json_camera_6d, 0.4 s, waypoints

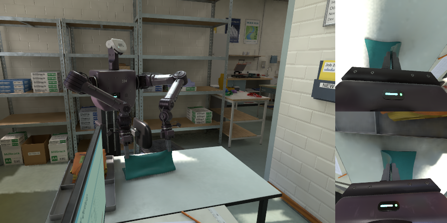R -234 258 1218, 9 100 -2, -39 5 92, 5. L 9 237 1320, 10 100 -2, 39 -5 -92, 5. Base. Camera 662, 2 -97 -24
{"right": {"position": [-0.234, 0.258, 1.218], "rotation": [-0.918, 0.081, -0.389, -0.386, 0.051, 0.921], "gripper": 0.005}, "left": {"position": [0.009, 0.237, 1.320], "rotation": [0.918, -0.083, 0.388, 0.385, -0.051, -0.921], "gripper": 0.005}, "base": [0.000, 0.000, 0.000]}

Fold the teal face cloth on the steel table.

{"right": {"position": [-0.244, 0.287, 1.251], "rotation": [-0.918, 0.076, -0.389, -0.373, 0.170, 0.912], "gripper": 0.005}, "left": {"position": [-0.002, 0.265, 1.352], "rotation": [0.918, -0.079, 0.390, 0.373, -0.171, -0.912], "gripper": 0.005}, "base": [0.000, 0.000, 0.000]}
